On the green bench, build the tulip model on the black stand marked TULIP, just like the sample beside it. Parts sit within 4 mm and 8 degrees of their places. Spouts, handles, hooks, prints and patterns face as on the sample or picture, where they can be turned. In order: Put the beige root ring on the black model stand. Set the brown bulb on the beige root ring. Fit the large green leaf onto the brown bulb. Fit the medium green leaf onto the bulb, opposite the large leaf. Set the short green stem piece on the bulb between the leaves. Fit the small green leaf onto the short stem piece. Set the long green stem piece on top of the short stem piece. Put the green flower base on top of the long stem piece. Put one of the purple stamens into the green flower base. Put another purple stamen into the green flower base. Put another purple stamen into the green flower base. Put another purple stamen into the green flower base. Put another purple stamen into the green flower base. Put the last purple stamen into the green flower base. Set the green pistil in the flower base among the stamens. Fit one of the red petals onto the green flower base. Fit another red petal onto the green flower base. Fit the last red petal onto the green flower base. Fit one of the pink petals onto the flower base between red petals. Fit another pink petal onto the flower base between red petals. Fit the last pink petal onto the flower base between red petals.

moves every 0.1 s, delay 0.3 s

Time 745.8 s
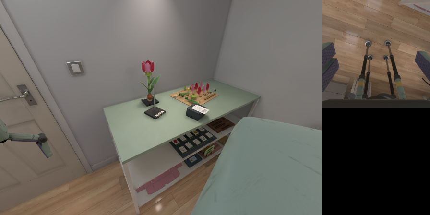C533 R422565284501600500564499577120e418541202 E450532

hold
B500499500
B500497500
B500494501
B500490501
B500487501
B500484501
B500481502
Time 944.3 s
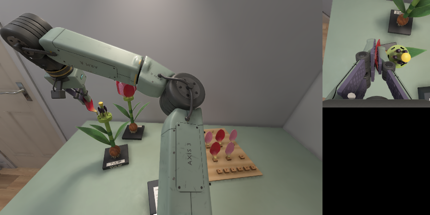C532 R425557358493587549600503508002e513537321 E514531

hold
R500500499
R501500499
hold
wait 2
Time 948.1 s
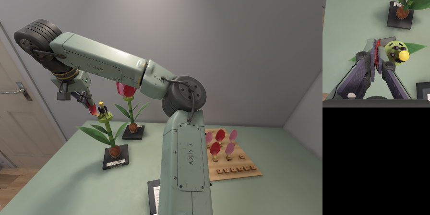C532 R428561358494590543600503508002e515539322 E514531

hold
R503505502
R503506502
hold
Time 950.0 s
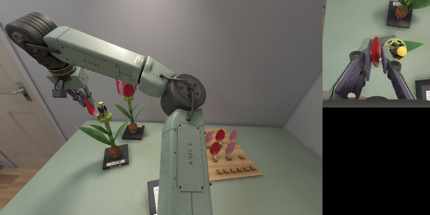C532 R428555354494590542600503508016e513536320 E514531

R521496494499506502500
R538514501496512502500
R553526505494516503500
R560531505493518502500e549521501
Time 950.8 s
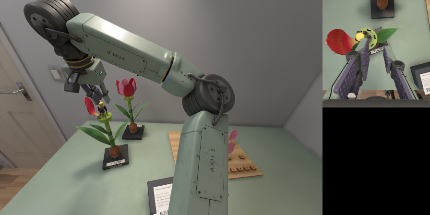C532 R450554350498592538599508486024e531538317 E514531

R563531504495520499500
R563531504495520499500
R563531505496520499500e536506470
R562530505496520498500e532500466
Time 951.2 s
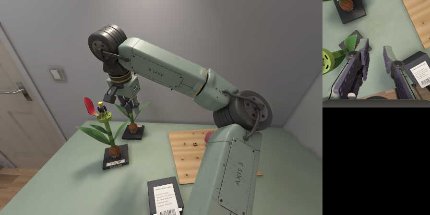C532 R476567352506595529590508457024e552544311 E514531

R563530504497521498500e529505469
R561529505497520498500
R562530505498520497500
R562530505498520496500
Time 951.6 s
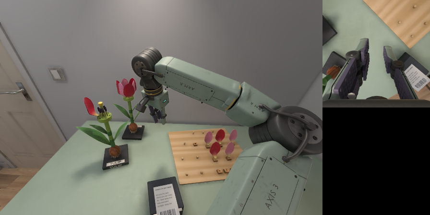C532 R506582354516597519571502430024e571549295 E514531

R561530504499520496500
R561530505499520496500
R561530505500519495500e510506484
R559528505500518494500e505494484
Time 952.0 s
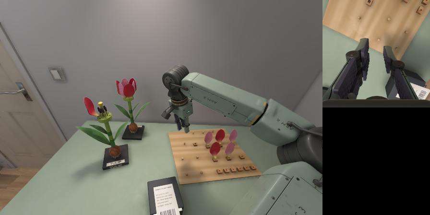C532 R530594356523597511550498413024e578554287 E514531

R553525504501517495500
R542519504501513496500
R523511503501507497500
hold
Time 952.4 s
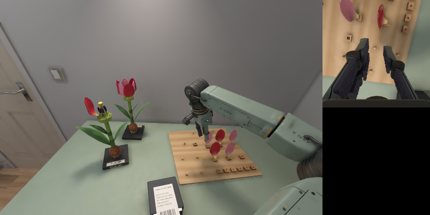C532 R559608358532595501520494402024e583556278 E514531

R499499500
hold
R500502501500500500500
R504511501
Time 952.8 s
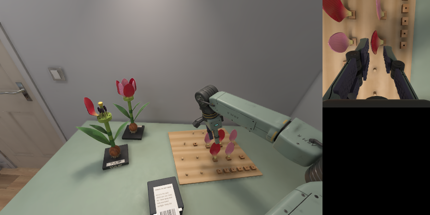C532 R567612359535594498510494401024e584557278 E514531

R508522500
R510528499
R508525500501500500500
R507521500
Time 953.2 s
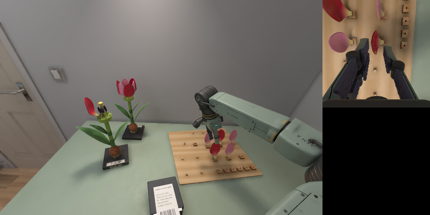C532 R568614359535594499510495401024e584557278 E514531

R506515500
R503508500
R501502500
hold
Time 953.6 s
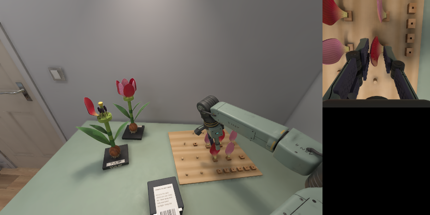C532 R571625359535594499510495401024e586563277 E514531

R500500500500500500476
hold
hold
hold
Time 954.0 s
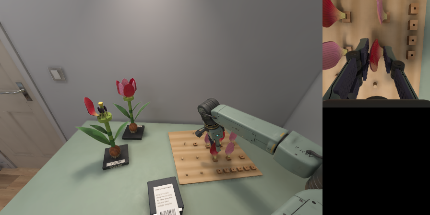C532 R572627359535594499510495401024e587564277 E514531

hold
hold
hold
hold
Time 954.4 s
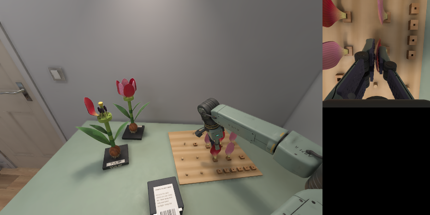C532 R572627359535594499510495401005e587564277 E514531

hold
hold
hold
hold
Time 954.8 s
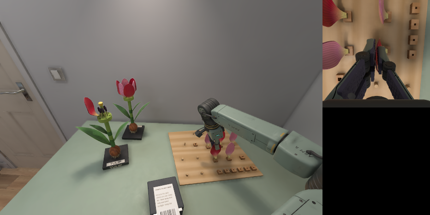C532 R572627359535594499510495401003e587564277 E514531

R500488501
R500478502
R499482502
R498491500500502500500
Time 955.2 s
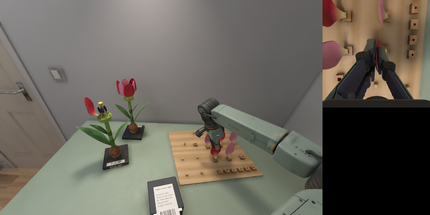C532 R572626359535594499510495401002e587564277 E514531

R487484499502509502500
R473470497504517504500
R457464494506526506500
R446465492507533507500
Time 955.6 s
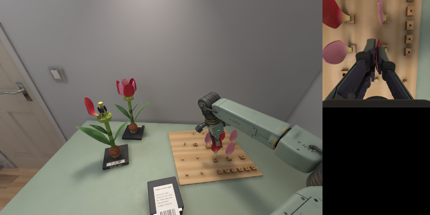C532 R570618359534594498505497400002e585559277 E514531

R439467491506537507500
R438469491505538507500
R436469491504540507500
R436469491503540507500
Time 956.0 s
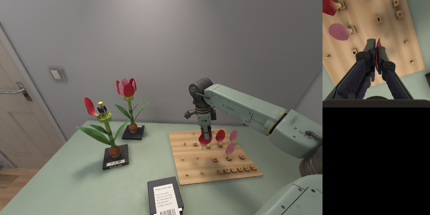C532 R552604357525597496467504406002e582554280 E514531

R436470491502540506500e479481516
R437470491500540506500e480489520
R438470492499540506500e480496524
R438470492498540505500e479499526
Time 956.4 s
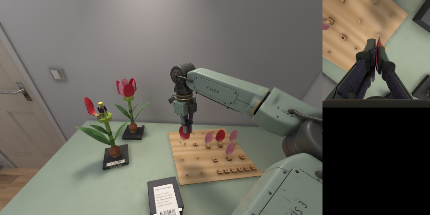C532 R525591353512599491421504439002e574544287 E514531

R437470491496540504500e476499527
R438470491495539504500e473498526
R437469492493540504500e470498526
R439470492492539503500e468499525
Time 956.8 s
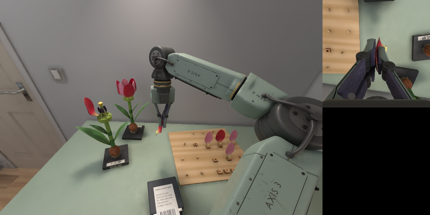C532 R498578349498599486400497493002e565541296 E514531

R438470491491539502500e466499525
R439471491491538502500e465498522
R447474493491533502500e468501519
R458480496492526502500e472504517
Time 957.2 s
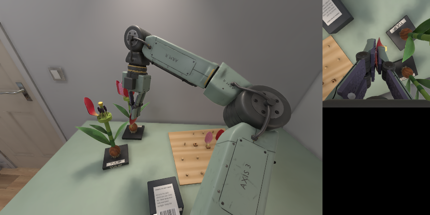C532 R468563345482596480417496555002e548540310 E514531

R471490505495515501500e477505514
R482499514e481503510
R488504517e484502507
R490505515
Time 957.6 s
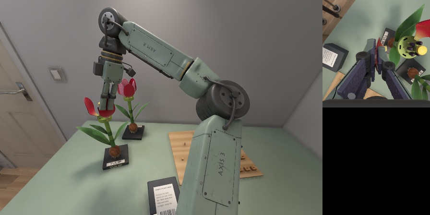C532 R449555344473594478443503582002e535540317 E514531

R494503509
R498501503
hold
hold
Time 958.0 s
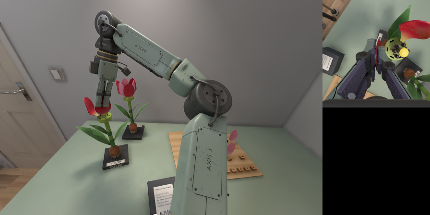C532 R445556349473594478443503582002e529541320 E514531

R500502500502500498500
R500503499504500495500
R500502499504500496500
hold
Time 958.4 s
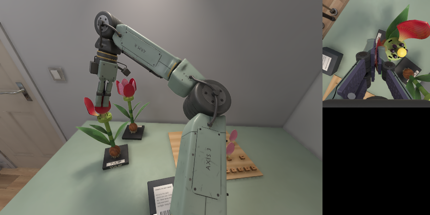C532 R445556350474594479444502582002e529541320 E514531

R501500501
hold
hold
R500501499
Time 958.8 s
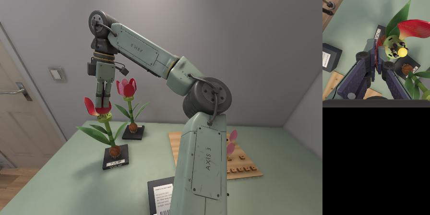C532 R445557349477596483444501583002e529539319 E514531

hold
R500502500
R500503500
R500505501
R500504501
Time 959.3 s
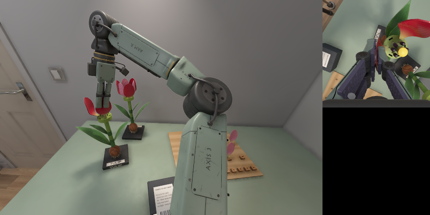C532 R445557349477596483444501583002e529539319 E514531

R500503501
hold
hold
hold
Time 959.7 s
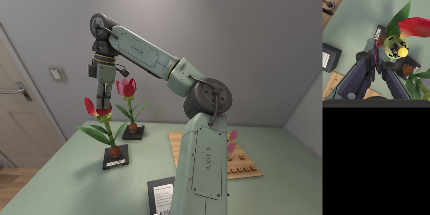C532 R445559350477596483444501583002e529540319 E514531

R499503500
R499506501
R499507501
R499506502
R498505502
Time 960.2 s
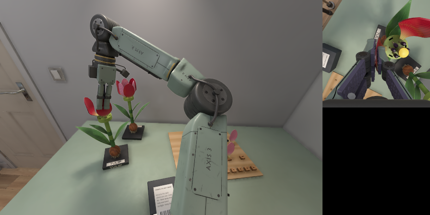C532 R445559350477596483444501583002e529540319 E514531

R497505502
hold
hold
hold
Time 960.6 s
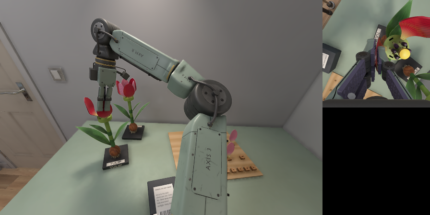C532 R445561350477596482444502583002e529541320 E514531

R500501500
R501499498
hold
R500499499500500500500
R499499499500504500500
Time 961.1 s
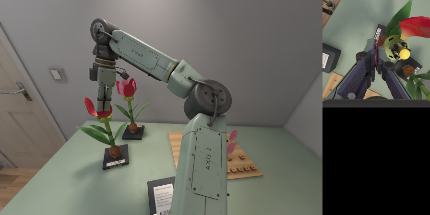C532 R445561350477596483444502583002e530541319 E514531

R497500498500509500500
R496500497500512500500e503502500
R496500497500513500500e502507504
R496500498500512500500e502504502
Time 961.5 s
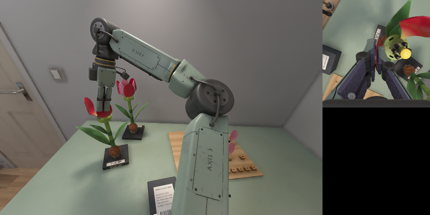C532 R445561349476596484447501585002e531540319 E514531

R496500498499512500500
R496500498500512500500
R495500498500512500500
R495500498500512500500
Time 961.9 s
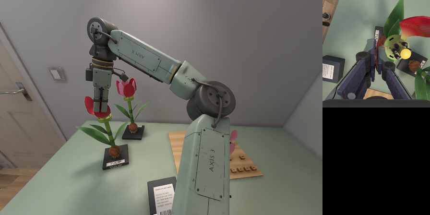C532 R443561348474596488463502593002e532541319 E514531

R495500499500512500500e501500500
R495500499500512500500e500506504
R496500499500512500500e500503502
R495500499500512500500e500497498
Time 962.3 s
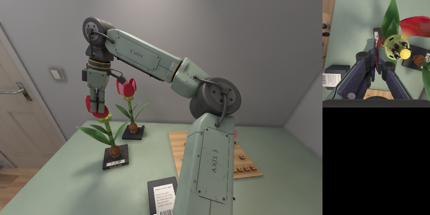C532 R441561347473596493481502598002e533539317 E514531

R495500500500511500500
R497500500500507500500
hold
R500501500
